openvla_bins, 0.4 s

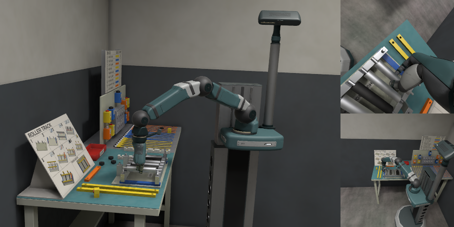R -131 250 1607, -3 69 72, -10 72 -69, 8, tips 15 31 123, 15 63 125, 6 45 63. Base. Camera 628, 4 -98 -19

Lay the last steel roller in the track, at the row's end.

128 135 131 129 130 127 0 128 128 128 128 128 128 128 128 128 128 128 128
